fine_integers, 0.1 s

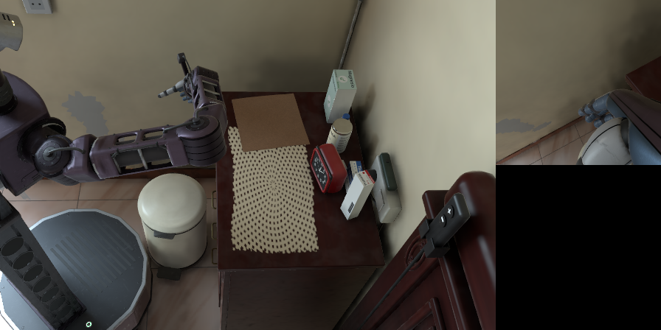R 462 -71 876, -47 65 -60, 83 9 -55, 81, tips 13 -10 103, 18 89 104, 3 90 105, -11 90 102, -24 88 86. Camera -150 -827 1954, 45 34 -83, 67 -74 6
46170,-7089,87586,-16717,-14589,-1052,8060,1257,-1038,10329,1773,8900,10427,332,8962,10528,-1053,8991,10218,-2366,8785,8576

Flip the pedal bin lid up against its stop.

43467,-6480,82113,-16338,-12683,-1141,8060,1252,-1034,10329,1776,8898,10428,330,8961,10528,-1056,8989,10218,-2368,8783,8577
